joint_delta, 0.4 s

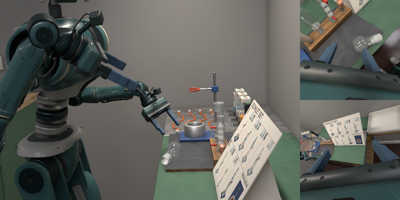R joints -14 53 64 125 -76 91 1, 339 -400 447, 70 48 -53, 40 -88 -27, 110. L joints -33 31 15 128 -125 55 -56, 351 286 126, 62 -37 -69, -73 -59 -33, 66. Torso joints 487. Base. Camera 546 -1320 580, -16 97 -20, 99 15 -6

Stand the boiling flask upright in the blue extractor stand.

L564549403543374605533500 B500500500
